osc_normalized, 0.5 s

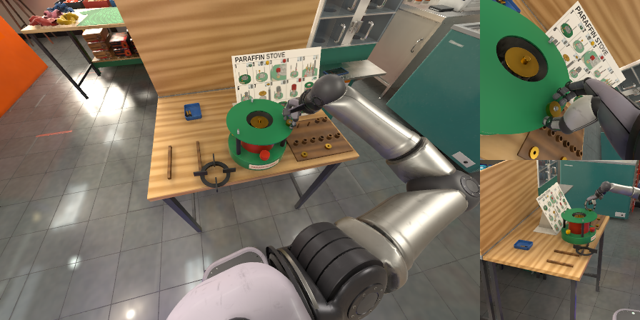R 453 -355 177, 1 0 -100, 96 -26 1, 33, tips 13 16 105, 21 61 105, 3 62 105, -8 35 49. Base. Head -22 55. Camera 117 -30 562, 53 -21 -82, -38 -93 0

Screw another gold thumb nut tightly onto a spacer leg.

[-0.023, -0.041, 0.156, 0.002, 0.000, 0.041, 0.11, 0.000, 0.009, 0.000, -0.003, -0.007, 0.000, 0.003, -0.006, 0.000, 0.000, -0.006, 0.025, 0.000, 0.000, 0.000, 0.000, 0.000]
